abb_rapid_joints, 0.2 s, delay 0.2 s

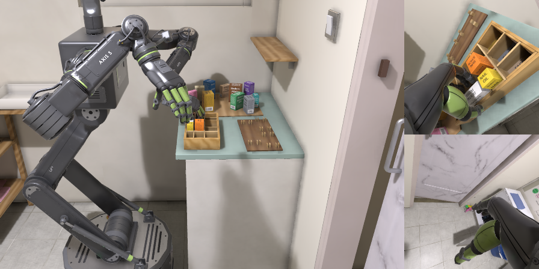R joints 142 96 -101 130 76 -111 62, 318 -443 343, -1 0 -100, 79 -62 0, 96, tips 15 -12 123, 21 106 124, 4 106 125, -13 107 122, -28 104 102. L joints 89 22 -118 131 41 -97 106, 357 102 68, 0 31 -95, -100 7 2, 49, tips 15 -15 124, 22 -79 126, 5 -78 125, -10 -40 66, -21 -39 59. Torso joints 406. Base. Camera 384 -1304 708, 1 89 -45, 100 -2 0
T_ROB_R: MoveAbsJ [141.7,95.5,-101.3,129.8,75.6,-110.8,61.6], vmax, fine, tool0;
T_ROB_R: g_MoveTo 96.0;
T_ROB_R: Set_thumb [15.0,-12.0,123.1];
T_ROB_R: Set_index [21.1,105.6,124.2];
T_ROB_R: Set_middle [4.0,106.3,125.3];
T_ROB_R: Set_ring [-12.5,106.7,121.6];
T_ROB_R: Set_little [-28.1,104.4,102.2];
T_ROB_L: MoveAbsJ [89.2,21.9,-118.3,130.9,41.3,-97.3,106.4], vmax, fine, tool0;
T_ROB_L: g_MoveTo 48.6;
T_ROB_L: Set_thumb [15.5,-14.8,124.5];
T_ROB_L: Set_index [22.1,-79.0,125.5];
T_ROB_L: Set_middle [5.1,-78.0,125.2];
T_ROB_L: Set_ring [-10.0,-40.2,65.9];
T_ROB_L: Set_little [-21.4,-39.3,59.5];
Set_torso [406.1];
Set_base [0.0,0.0,0.0];

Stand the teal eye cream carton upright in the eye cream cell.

T_ROB_R: Set_thumb [14.9,-12.0,123.1];
T_ROB_L: MoveAbsJ [90.5,23.2,-117.3,132.0,42.3,-97.1,105.6], vmax, fine, tool0;
T_ROB_L: g_MoveTo 49.5;
T_ROB_L: Set_thumb [15.2,-14.1,124.5];
T_ROB_L: Set_index [23.2,-78.9,125.7];
T_ROB_L: Set_middle [6.0,-78.4,125.5];
T_ROB_L: Set_ring [-9.9,-40.3,66.0];
T_ROB_L: Set_little [-20.9,-39.2,58.8];
